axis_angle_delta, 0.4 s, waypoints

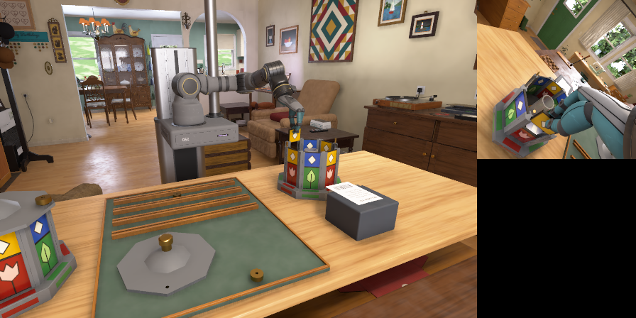R 490 258 177, 4 1 -100, 100 7 4, 0, tips 13 31 105, 19 42 106, 3 45 105. Base. Camera 1254 -265 381, -88 36 -32, 39 92 -2

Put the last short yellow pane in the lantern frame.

position: 0.0 0.0 -1.0; rotation: 0.57 0.81 0.16 0.3; gripper: 0.0; thumb: 0.3 1.4 -0.6; index: -0.1 -0.7 -0.3; middle: 0.0 -0.3 -0.2
base: 0.0 0.0 0.0
